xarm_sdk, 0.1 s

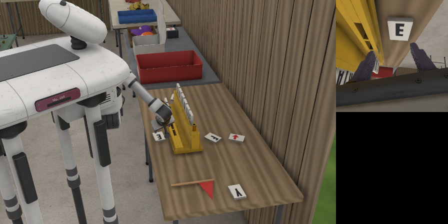R 647 161 90, 37 52 -77, -92 30 -24, 70. Base. Camera -350 -1081 1120, 55 66 -51, 76 -65 -2
arm.set_servo_cartesian([646.6, 160.7, 89.8, -162.7, 36.3, -97.3])
arm.set_gripper_position(540)
base.move(0.0, 0.0, 0.0)

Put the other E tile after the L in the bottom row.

arm.set_servo_cartesian([634.9, 148.5, 81.3, -174.9, 43.2, -109.7])
base.move(0.1, 0.0, 0.0)
